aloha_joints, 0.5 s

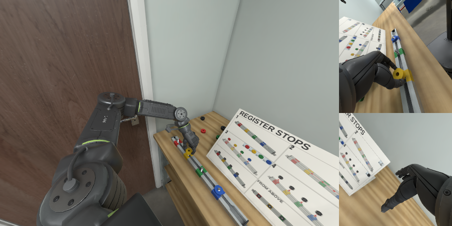R joints 154 75 -126 125 -90 78 -132, 436 -295 312, 0 0 -100, 100 0 0, 81, tips 13 -10 103, 18 89 104, 3 90 105, -11 90 102, -24 88 86. L joints 95 67 -113 102 126 -55 -73, 447 256 55, 0 0 -100, 0 100 0, 17, tips 13 -18 104, 13 -58 106, 5 -38 52, -8 -36 47, -19 -35 43. Torso joints 682. Base. Camera 115 63 550, 58 59 -57, 71 -70 0
[1.658, 1.178, -1.967, 1.773, 2.192, -0.968, -1.279, 0.21, 0.013, -0.018, 0.104, 0.013, -0.058, 0.106, 0.005, -0.038, 0.052, -0.008, -0.036, 0.047, -0.019, -0.035, 0.043, 2.686, 1.303, -2.193, 2.176, -1.565, 1.366, -2.307, 1.00, 0.013, -0.010, 0.103, 0.018, 0.089, 0.104, 0.003, 0.090, 0.105, -0.011, 0.090, 0.102, -0.024, 0.088, 0.086, 0.682, 0.000, 0.000, 0.000]

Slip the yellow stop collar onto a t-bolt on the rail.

[1.632, 1.168, -1.970, 1.763, 2.189, -0.946, -1.295, 0.03, 0.014, -0.032, 0.102, 0.015, -0.045, 0.102, 0.005, -0.038, 0.052, -0.008, -0.036, 0.047, -0.018, -0.036, 0.043, 2.686, 1.303, -2.193, 2.176, -1.565, 1.366, -2.307, 1.00, 0.013, -0.010, 0.103, 0.018, 0.089, 0.104, 0.003, 0.090, 0.105, -0.011, 0.090, 0.102, -0.024, 0.088, 0.086, 0.682, 0.000, 0.000, 0.000]
